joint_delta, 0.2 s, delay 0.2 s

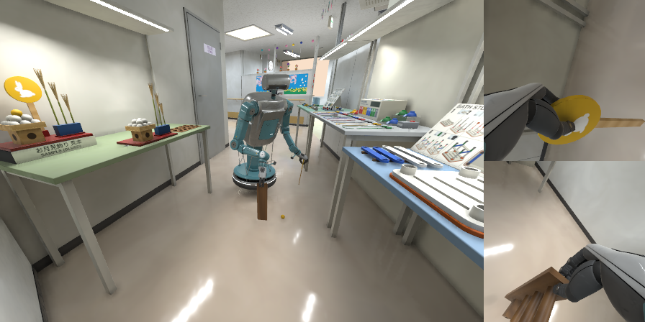R joints 9 14 -7 107 -21 -76 71, 456 -337 385, -4 2 -100, 57 -82 -5, 7, tips 15 32 124, 21 53 125, 4 55 125. L joints -2 27 -24 101 -38 -73 68, 338 381 337, -22 43 -88, -87 -49 -2, 4, tips 15 -35 124, 21 -53 126, 4 -54 125. Torso joints 20. Base. Camera 1267 -1173 1036, -73 58 -37, 63 78 -1

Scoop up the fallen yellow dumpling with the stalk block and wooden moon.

R500500500501500498499493t502519494i499489495m500495498 L499501500501500501501496t501485495i499510496m500505498 B529562382
